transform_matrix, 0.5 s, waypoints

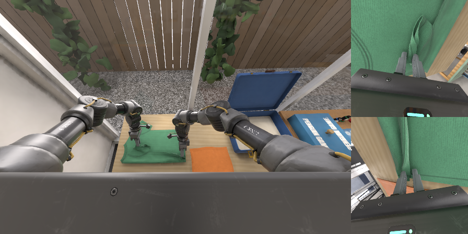R 331 -45 28, -53 -1 -85, 84 2 -53, 16. L 401 265 31, -49 0 -87, -87 -3 49, 16. Base. Head 0 58. Camera 119 0 839, 53 0 -85, 0 -100 0
right matrix: -0.022 0.845 -0.535 0.331 1.000 0.021 -0.008 -0.045 0.004 -0.535 -0.845 0.028; gripper: 0.016
left matrix: 0.026 -0.873 -0.487 0.401 -1.000 -0.031 0.001 0.265 -0.016 0.487 -0.873 0.031; gripper: 0.016
base: 0.000 0.000 0.000
head: -0.001 1.013

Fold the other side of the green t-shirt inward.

right matrix: -0.026 1.000 -0.001 0.445 1.000 0.026 -0.004 -0.043 -0.004 -0.001 -1.000 0.075
left matrix: 0.029 -1.000 -0.002 0.496 -1.000 -0.029 -0.001 0.270 0.001 0.002 -1.000 0.082
